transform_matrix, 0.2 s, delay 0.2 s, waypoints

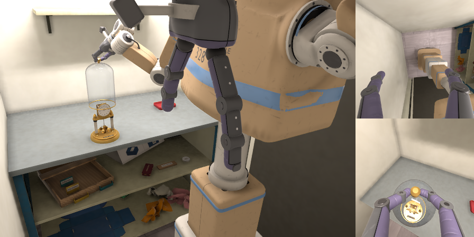R 243 -729 1213, 35 -68 -65, -89 -45 0, 14, tips 0 -15 146, 0 16 146. L 332 307 1368, 0 0 -100, 0 -100 0, 126, tips 0 75 146, 0 -74 147. Base. Camera 478 546 1507, -42 -80 -43, -89 45 4
right matrix: 0.290 -0.892 0.346 0.243 -0.581 -0.452 -0.678 -0.729 0.761 -0.004 -0.649 1.213; gripper: 0.014; thumb: 0.000 -0.015 0.146; index: 0.000 0.016 0.146
left matrix: 1.000 0.000 -0.002 0.332 0.000 -1.000 0.001 0.307 -0.002 -0.001 -1.000 1.368; gripper: 0.126; thumb: 0.000 0.075 0.146; index: 0.000 -0.074 0.147
base: 0.000 0.000 0.000

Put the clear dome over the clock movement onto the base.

right matrix: 0.294 -0.890 0.348 0.243 -0.576 -0.455 -0.679 -0.728 0.763 0.000 -0.646 1.147; gripper: 0.001; thumb: 0.000 0.011 0.132; index: 0.000 -0.021 0.124
left matrix: 1.000 0.000 -0.001 0.332 0.000 -1.000 0.000 0.307 -0.001 0.000 -1.000 1.368
base: 0.000 0.001 -0.001
